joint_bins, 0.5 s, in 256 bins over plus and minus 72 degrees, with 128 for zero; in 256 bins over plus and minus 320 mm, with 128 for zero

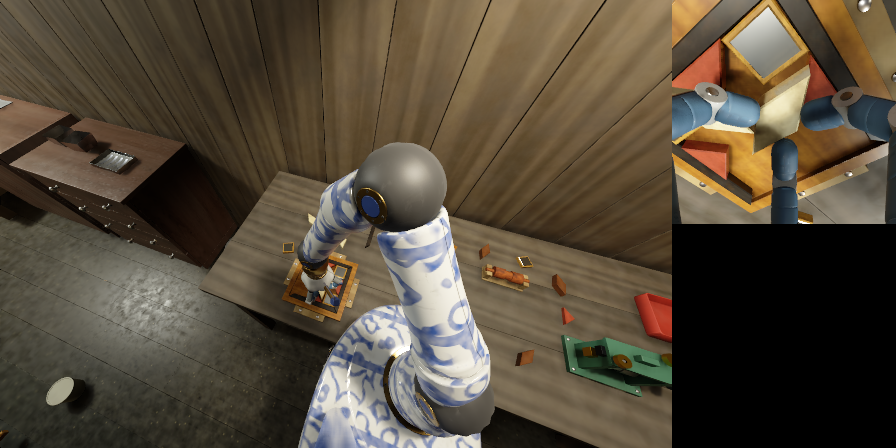R joints -49 34 15 129 -26 20 -27, 223 308 845, 0 0 -100, -40 92 0, 27, tips 0 -25 132, 18 10 133, -16 10 133. Torso joints 570. Base. Camera 7 176 1582, 52 19 -83, 34 -94 0

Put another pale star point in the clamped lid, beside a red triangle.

125 133 124 127 126 124 130 41 128 128 128 128 128 128 128 128 128 128 128 128 128
